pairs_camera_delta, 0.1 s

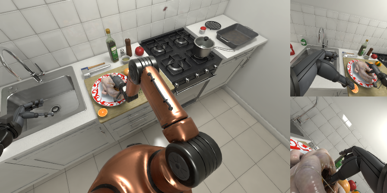R -216 -103 908, -40 -5 91, -43 -87 -24, 61, tips 12 -12 103, 13 87 104, 5 36 62, -8 34 55. L -402 45 529, 59 -21 78, 74 52 -42, 81, tips 13 10 103, 18 -89 104, 3 -89 105, -11 -90 102. Camera 827, 0 -55 -84

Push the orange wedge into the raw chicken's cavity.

R: position x=-4 y=-2 z=+3 rotation rx=+2.2 ry=-1.4 rz=+0.9 grip=-1 thumb thumb_x=+0 thumb_y=+2 thumb_z=+0 index index_x=+0 index_y=+1 index_z=+0 middle middle_x=+0 middle_y=+0 middle_z=+0 ring ring_x=+0 ring_y=+0 ring_z=+0 | L: position x=+0 y=-1 z=+1
